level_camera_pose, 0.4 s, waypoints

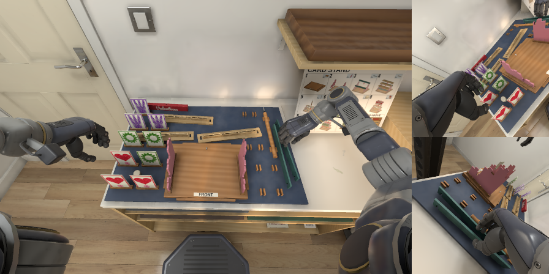R 353 616 409, 0 100 0, -98 0 -21, 22, tips 14 28 125, 21 66 126, 4 65 125, -13 66 121, -27 68 110. L -289 403 242, 0 100 0, -32 0 -95, 30, tips 15 -24 124, 21 -69 125, 4 -69 125, -12 -70 122, -28 -72 109. Base. Head 0 54. Camera 682, 0 81 58, 100 0 0
R588654352500600500402500479022t500500500i500500500m500500500r500500500l500500500 L428601311500600500468500405030t500500500i500500500m500500500r500500500l500500500 B500500500 E500500

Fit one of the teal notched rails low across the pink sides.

R588660352500600500402500479013t501506500i500494500m500496500r500496500l500496500 Li500501500
